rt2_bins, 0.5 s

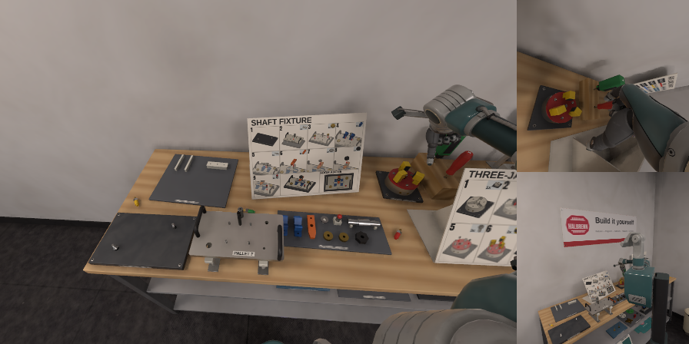R 403 -713 226, -27 -20 -94, 54 -84 3, 61, tips 15 -5 124, 15 99 125, 6 43 74, -10 40 66, -21 39 59. Base. Head -20 47. Camera 127 -35 663, 64 -23 -73, -34 -94 0

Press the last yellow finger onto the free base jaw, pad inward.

0 129 159 160 129 128 128 90 128 128 128 128 128 128 128 128 128 128 128 128 128 128 128 128 128 128 128 128
